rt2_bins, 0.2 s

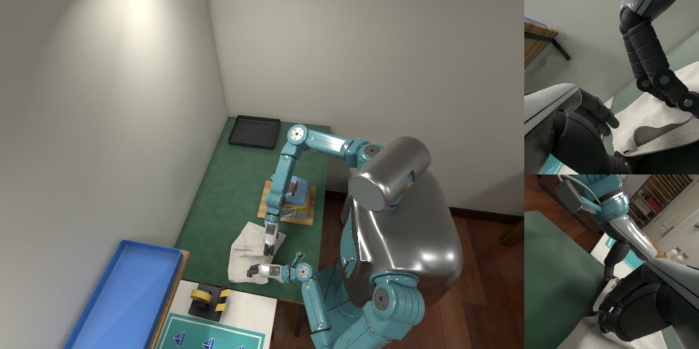R 427 -31 38, 5 23 -97, 19 95 23, 0, tips 16 44 122, 21 56 125, 4 55 123. L 471 69 30, 49 -6 -87, -87 -4 -49, 43, tips 15 -18 125, 21 -76 125, 4 -76 126. Base. Camera 356 466 1195, 10 -61 -78, -99 -9 -5

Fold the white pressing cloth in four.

0 128 128 126 126 128 128 255 128 128 128 128 128 128 128 128 128 129 132 128 133 129 128 141 128 128 128 128 128 128 128 128 128 128 128 128
